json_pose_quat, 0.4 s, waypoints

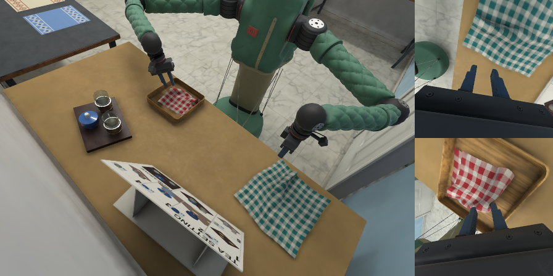R 666 -243 888, -8 36 -93, 53 -78 -34, 30. L 758 383 949, 0 0 -100, 99 -14 0, 30. Base. Camera 1325 276 1618, -54 -21 -81, -51 85 12
{"right": {"position": [0.666, -0.243, 0.888], "rotation": [0.186, -0.942, -0.278, -0.012], "gripper": 0.030}, "left": {"position": [0.758, 0.383, 0.949], "rotation": [0.000, 0.754, 0.657, 0.002], "gripper": 0.030}, "base": [0.000, 0.000, 0.000]}

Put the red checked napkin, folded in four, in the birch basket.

{"right": {"position": [0.668, -0.231, 0.898], "rotation": [0.094, -0.868, -0.488, -0.005]}, "left": {"rotation": [0.001, 0.754, 0.657, 0.002]}, "base": [0.000, 0.000, 0.001]}
